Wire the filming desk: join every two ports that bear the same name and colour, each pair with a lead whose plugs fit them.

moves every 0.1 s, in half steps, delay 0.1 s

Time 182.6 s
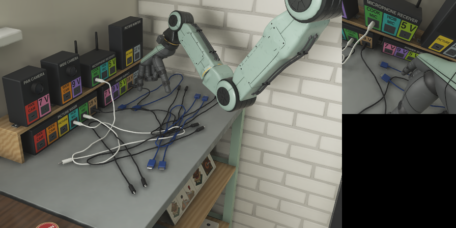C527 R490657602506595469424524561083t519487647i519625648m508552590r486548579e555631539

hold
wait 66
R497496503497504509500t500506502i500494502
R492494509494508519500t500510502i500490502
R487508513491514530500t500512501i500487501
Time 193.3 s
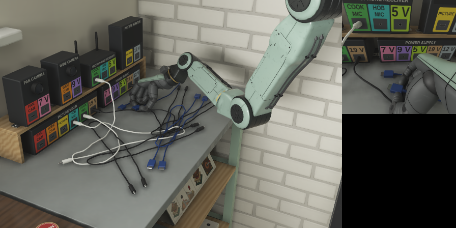C527 R476678601460584464433499574008t523536629i524574630m508552589r487548580e565640527

Rt500510496i502490495m500500498r500500498
Rt502521490i504480488m500500496r500500496
Rt503529484i506474483
R501500497m500500496r500500496
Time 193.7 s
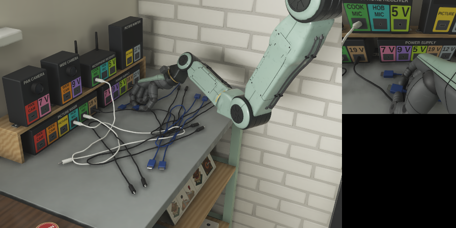C527 R476678601460584464433499574006t523537628i525572630m508552587r487549578e565640527

R501492497i504474482m500500496r500500497
R500482500t503527485i505474483m500500496r500500497
R500478500t503523488i505477486m500500496r500500497
R500484500t502519491i503480489m500500496r500501497
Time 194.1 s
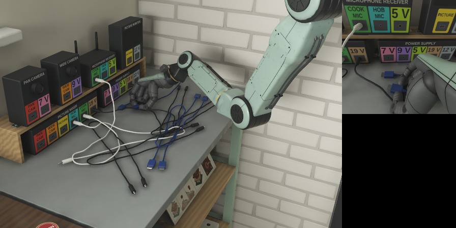C527 R476676600460584464433500574005t523538628i525573631m508553582r487549574e565640527

Rt502515493i503484492r500501497
Rt501514494i502485493m500500497r500501497
Rm500501497r500501497
hold
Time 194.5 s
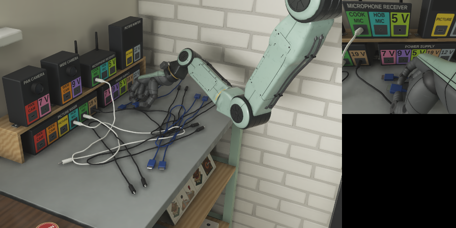C527 R476674600460584464433500574005t522538628i526572632m508553578r487550570e564640527

hold
Ri503485492m500501499r500502499
R500498500
R503480497
R505456490
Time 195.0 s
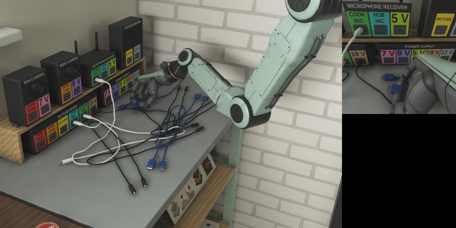C527 R476674600460584464433500574006t522538629i524572632m508554575r487552567e564640527

R503438476500508500500
R497430461500516500500t502515493i503484491
R489434447498526501500t502518491i504481489
R481446437498534501500t503521489i505479487
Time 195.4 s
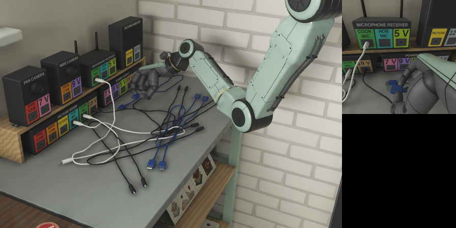C527 R476662596457584467438500578006t522538629i524572632m508554575r487552567e565641523

R477460432498536501500t503524487i505476484
R473470431499538503500t504526485i506474482
R470480430499538503500t504529483i506472480
R468488430498538501500i506472480
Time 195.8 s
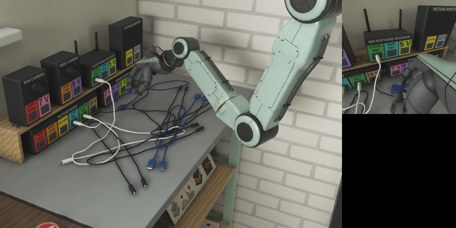C527 R471652582449583479462500593006t522538629i524572632m508554575r487552567e567646510

R465494432498538501500
R463500432501538502500
R459504434501538502500
R458510436498538501500
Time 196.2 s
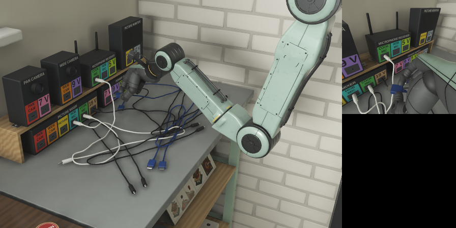C527 R464650567444583495491500600006t521538629i524572632m508554575r487552567e567647501

R456516437498538501500
R452522438500538500500
R449528441500538500500
R444532447501536502500
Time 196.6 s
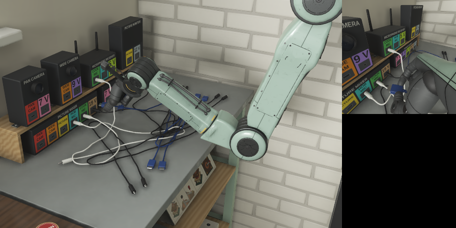C527 R454654553444582511520500598006t521538629i524572632m508554575r487552567e558646496

R443540456501532502500
R442546465500530500500
R444550477498522501500
R446552491498510501500
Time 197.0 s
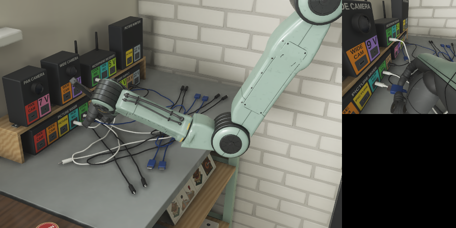C527 R441663544448581527545499589006t521538629i524572632m508554575r487552567e543640493

R458546501498504501500
R472532505
R485518505
hold
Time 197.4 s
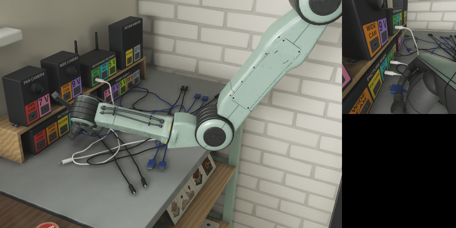C527 R432672543450581529550500587006t521538629i524572632m508554575r487552567e534635492

Rt505528484i506473481
Rt504524487i505476485m500500499r500500499
Rt503520490i504480488m500501497r499501498
Rt502516493i503483491m500501498
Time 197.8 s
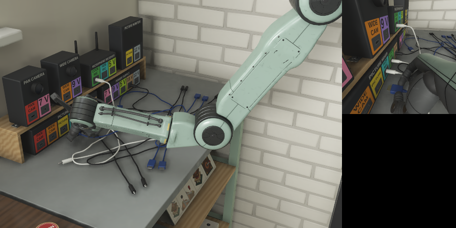C527 R431673543449581529550500587006t521538629i524572632m508554575r487552567e534635493

Rt502515493i503484491m499500500
Rm500499502r500500501
R496500501502502499500
R487500506504506499500
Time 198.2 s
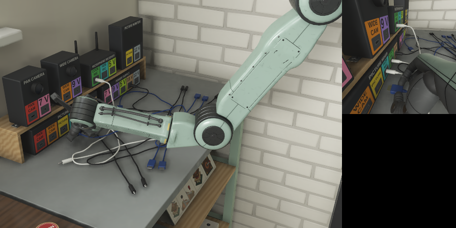C527 R431673544450581529550500587006t521538629i524572632m508554574r486553566e534635493

R478498509505508496500
R478498509
R484498508
R489498506
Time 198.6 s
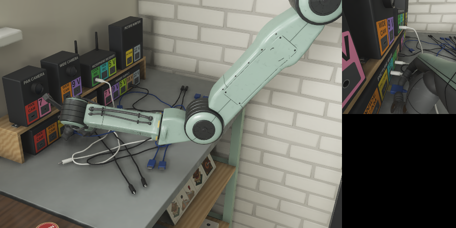C527 R427673546452582533553497585006t521538629i524572632m508554575r486553567e527631493

R491498503
R494500502
R495500504
Rt503517492i504482490m500500501r500499501
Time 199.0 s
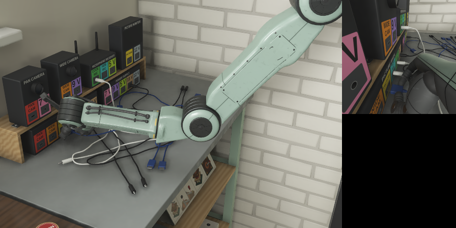C527 R426673546452582533553497585006t521538629i524572632m508554575r486553567e525630493

Rt504520491i504480488
Rt504522489i504477486
Rt505525487i500476484
R498500501t506528484i503473481
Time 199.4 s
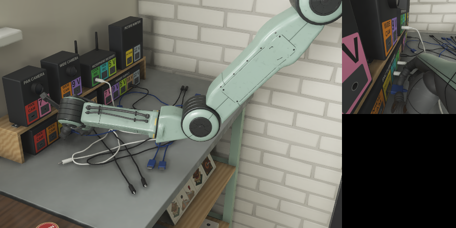C527 R425673547452581533553497585006t520538628i526572632m508554576r486552568e525629493

Rt507529483i506471480
Ri506471479
Rt506530482
hold
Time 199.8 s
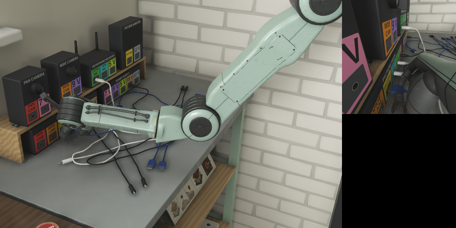C527 R425673546452581533553497585006t520538629i524572632m508554576r486552568e525629493

hold
R498500501498502501500
R499500498496506501500
R498500501
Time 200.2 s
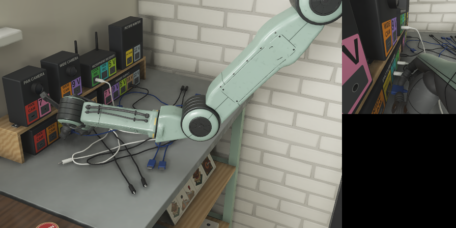C527 R425673546452581533554498584005t519539629i524572632m508554576r486552568e525629493

R494500502498502501500t507529483i506471480r500500499
R492500503
R493500504500502500500t507530482i506470479
R489500506500504500500
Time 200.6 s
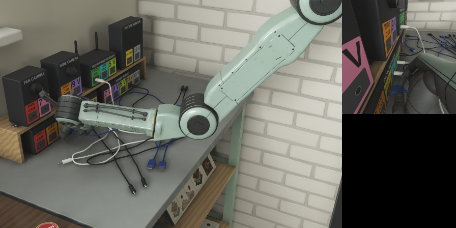C527 R425673546452582533556499583005t519539629i524572632m508554576r486552567e524628494

R487500504500506500500
R485500505
R485502507
R487502506
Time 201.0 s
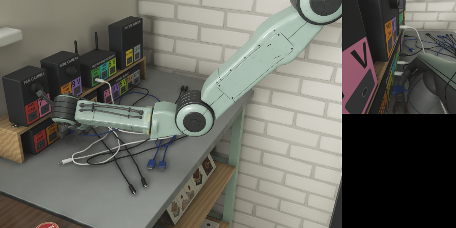C527 R424672547453582534558499581005t518539628i524573633m508554576r486552567e521626494

hold
hold
R492500503t508528484i506471480r500500501
R496500501t507518491i504482488m500499505r501498505
Rt505503498i500497495m500499507r500500508
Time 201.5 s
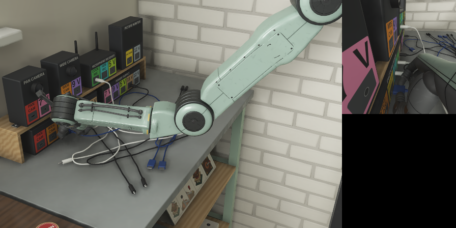C527 R424673547453582534558499581005t518539628i524573633m508554576r486552567e521626494

Rt504495501i498506498m500497510r500498510
Rt503494501i493507499m500499509r500499508
R499500503t503494501i497506499m499500507r500498506
R513502496496494495500i498503500
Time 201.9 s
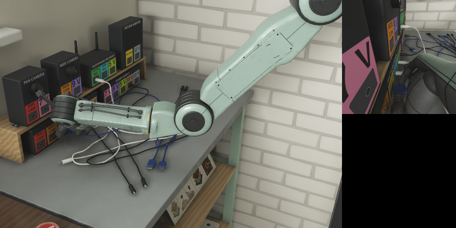C527 R423673547453582534558499581009t522536629i524577630m508551586r486549577e521626494

R526502489495486491500t500499500i499500500
R528504489493484492500t499501500i500499500
R521506493494486494500
R511504496496492495500i500499500
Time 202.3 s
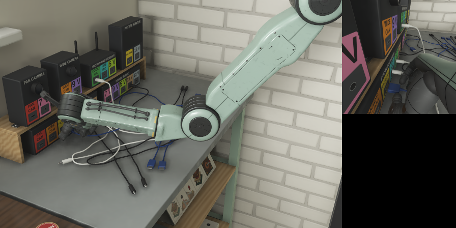C527 R427673545455585527551500586014t523533629i523580630m507552589r486549580e526630494

hold
R499500498
hold
R500500500t500501500i500498500
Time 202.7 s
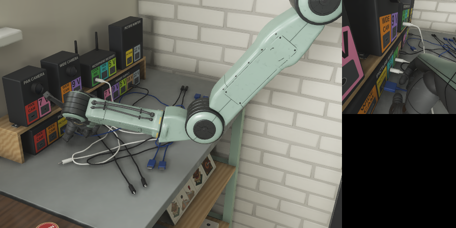C527 R429674544456586524548500588013t522534629i523579631m507552589r486549580e528631494

R501502502t500504500i500495500
R501504504
R501504502i501495500
Rt500502500i501495500
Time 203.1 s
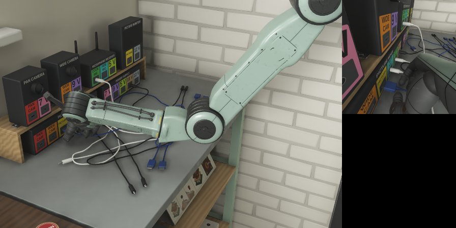C527 R429674545456586524548500588008t522537629i523576631m507552589r486549580e528631494

Ri501495500
Rt500502500i500495500
Rt500502500i500495500
Rt500503500i500495500
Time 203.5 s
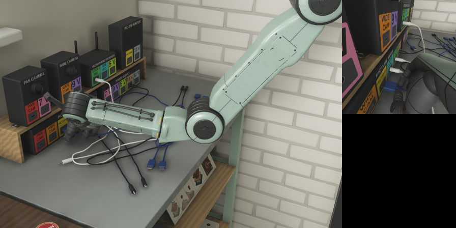C527 R429675545456586524548500588003t522539629i524570631m507552589r486549580e528631494

R500498500t500504500i501495500
R497496499t501504498i501495497r500500499
R496496499t502516491i503484490m501500497r500500497
R496494499t503526485i505476483m501500496r500500496
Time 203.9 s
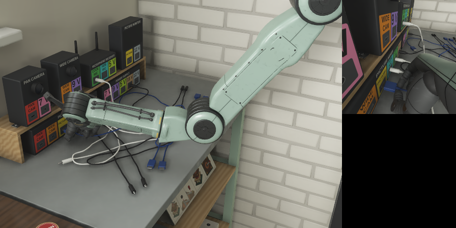C527 R429674545456586524548500587000t522540630i525567632m507552589r486549580e528631494

R494496502t504530481i506473480
R491498503t504526484i504477484m500500496r500500496
R489498504501502502500m500500496
R485498505m500500496r500500497
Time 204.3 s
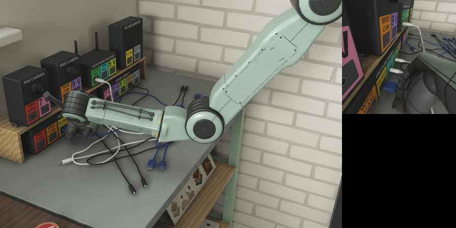C527 R429674545456586525549500587000t521546626i526563628m508553585r486549576e528631494

R479498507500504500500m500500496r500501497
R477498508500504500500i505476484m500500496r500501497
R475498508500504500500
R475496506t508522487i505477484m500500497r500501497
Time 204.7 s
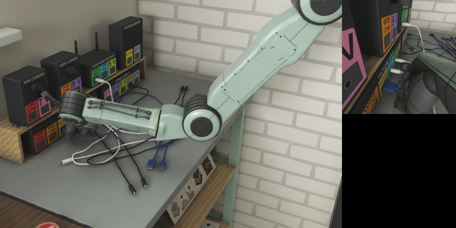C527 R428674545457586526551500586000t518550625i526561628m508553580r486550572e526630494

hold
Ri505477483m500501498r500501497
Rt509522486i506476483r500501498
hold
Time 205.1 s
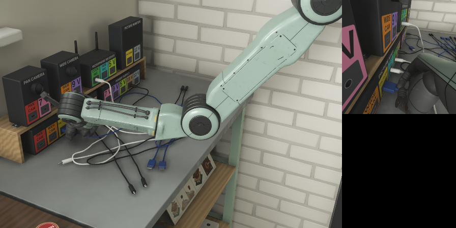C527 R428674545457586527552500585000t518550625i526561629m508553577r486551568e525629494

R477494508
R485496505500498500500t509523485i506476482
R494498502500494500500
R498500501500494500500
R502500499500496500500
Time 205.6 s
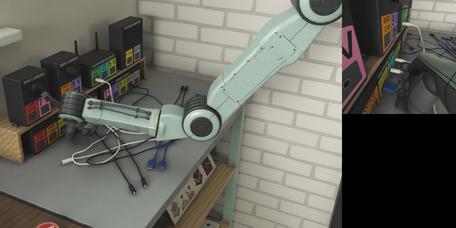C527 R428674545456586526550500586000t518550626i526561629m508554576r486551568e526630494

hold
Rt509525484i506476481
hold
hold
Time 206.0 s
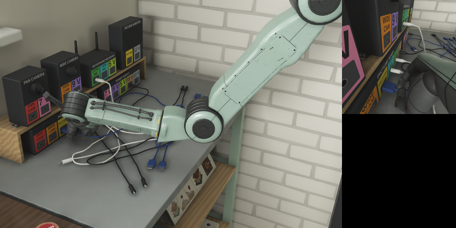C527 R428674545456586525549500587000t518550627i526560629m508554576r486551567e528631494

R498500501t508521486i505479484r500500501
R496500501t506507494i502494493m500500502r500498505
Rt504490502i498512500m500499509r500497509
R496500501t503484502i497519501m500499508r500500508
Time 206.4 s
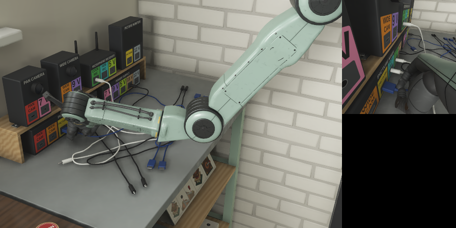C527 R428674545456586525549500587000t517550626i526560629m508553577r486550570e527631494

R502500499t504482504i497521502r500499507
R509500495t502488501i498513501m499500503r500499504
R522498489t502496500i500503500m499500505
R535492484t501501499
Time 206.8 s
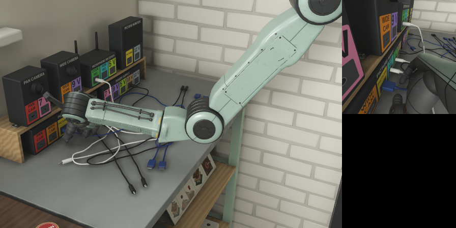C527 R429674544456586525549500587016t522532629i523581630m508552585r486548579e528631494

R544478479t500502500i500498500
R546464478
R537458484i500499500
R525462487
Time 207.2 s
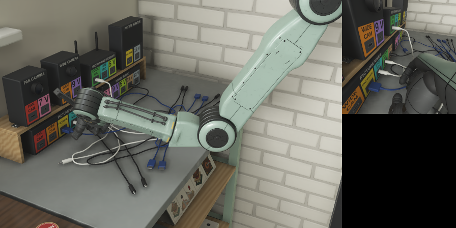C527 R439668540455586525549500587014t522533629i523580630m507552589r486548579e536636492

R513478494
R504494499
R500500500
hold
hold
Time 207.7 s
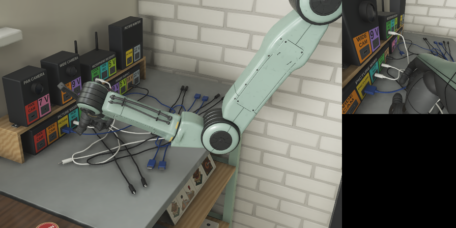C527 R441664539456586525549500587013t522534629i523579630m507552589r486548579e538638491

R500498500
Re496512501
Re494524500
Re492530501
Re490528501
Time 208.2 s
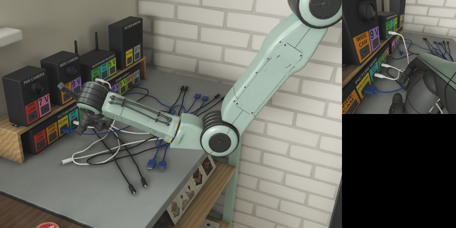C527 R441664539456586525549500587013t522534629i523579630m507552589r486548579e538640491

Re490526501
R500500500e492524501
Re494518500
hold
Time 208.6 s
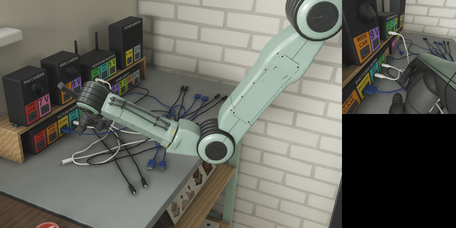C527 R441664539456586525549500587013t522534629i523579630m507552589r486548579e536646492

hold
hold
hold
R495486516t500501500i500498500
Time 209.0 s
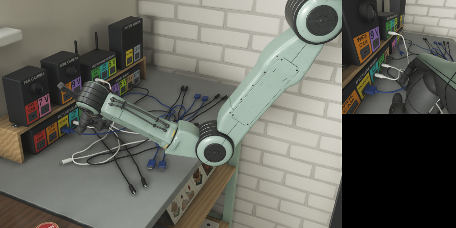C527 R441664539456586525549500587013t522534629i523579630m507552589r486548579e535647492

R491472537500504500500t500501499
R503468560500516500500t501506498i501494498m500500498r500501498
R520470580500528500500t500500499i500499500m500500501r500500501
R535476594501534502500t500504499i500496499m500500499r500500499
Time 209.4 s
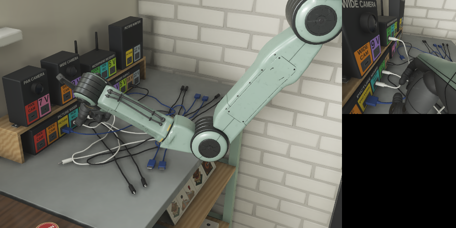C527 R441659547457586527553500585010t522535628i523577630m508552589r486548579e531645495

R546482599501538502500t499498501i499502501m500500502r500500502
R553486601502538499500
R556490599502538499500t500498501
R560496598503538501500
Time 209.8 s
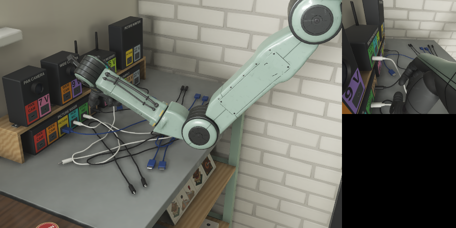C527 R450655568465586538574500567009t522536628i523577630m508552589r486548580e527641504

R562496597503536501500
R564498597502536499500
R566500596500536500500
R569504593500536500500
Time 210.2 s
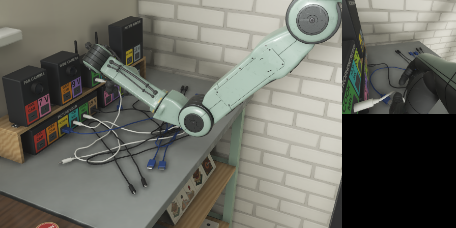C527 R464654590477585547590500544010t522535629i523577630m508552590r486549580e526637515

R571506592502536499500
R573508592502534499500
R574508589500534500500
R577512584500534500500
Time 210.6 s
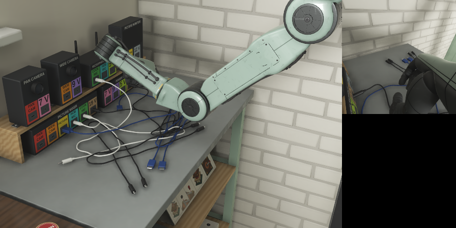C527 R481656611490585552598500518010t522535629i523577630m508552590r486549580e526632527

R580516581500534500500
R584522575500532500500
R586524568500530500500
R580528551500522500500
